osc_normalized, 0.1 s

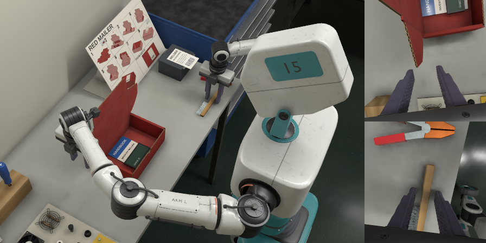R 401 -390 17, 0 0 -100, -100 2 0, 37. L 625 193 154, 9 -11 -99, -100 2 -9, 45. Base. Camera -9 868 1477, 25 -58 -78, -89 -46 6

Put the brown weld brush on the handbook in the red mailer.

[0.000, 0.000, 0.000, 0.000, 0.000, 0.000, 0.51, 0.000, 0.000, 0.000, 0.000, 0.000, 0.000, 0.29, 0.000, 0.000, 0.000]
